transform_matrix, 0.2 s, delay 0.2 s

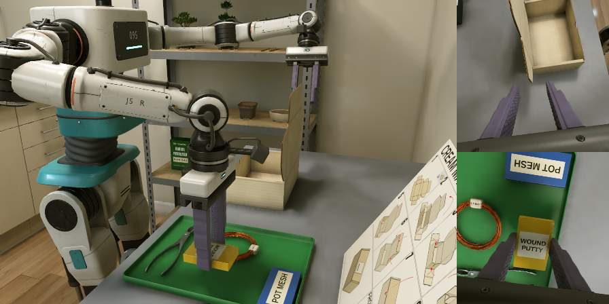R 475 -455 66, 0 0 -100, -15 -99 0, 54. L 617 181 228, -3 -48 -88, -99 12 -3, 45. Base. Camera 626 -1027 454, -19 93 -32, 98 20 -1
right matrix: 0.988 -0.153 -0.001 0.475 -0.153 -0.988 0.003 -0.455 -0.002 -0.003 -1.000 0.066; gripper: 0.054
left matrix: -0.116 -0.993 -0.029 0.617 -0.872 0.115 -0.477 0.181 0.476 -0.030 -0.879 0.228; gripper: 0.045
base: 0.000 0.000 0.000

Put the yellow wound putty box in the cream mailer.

right matrix: 0.989 -0.149 -0.001 0.473 -0.149 -0.989 0.003 -0.405 -0.002 -0.003 -1.000 0.093; gripper: 0.049
left matrix: -0.116 -0.993 -0.028 0.617 -0.872 0.115 -0.477 0.181 0.476 -0.031 -0.879 0.228
